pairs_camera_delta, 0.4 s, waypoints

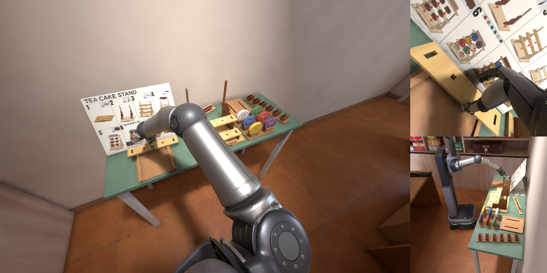R -287 31 741, 0 69 73, -37 -67 64, 63, tips 13 1 105, 20 77 105, 6 77 105, -8 34 56. Base. Head -39 47. Camera 610, 0 -69 -73

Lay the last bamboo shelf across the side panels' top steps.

position x=+0 y=+18 z=+18 rotation rx=+0.2 ry=+0.0 rz=+0.0 grip=+1 thumb thumb_x=+0 thumb_y=-1 thumb_z=+0 index index_x=+0 index_y=+1 index_z=+0 middle middle_x=+0 middle_y=+0 middle_z=+0 ring ring_x=+0 ring_y=+0 ring_z=+0 | base forward=+0 left=+0 turn_left=+0.0
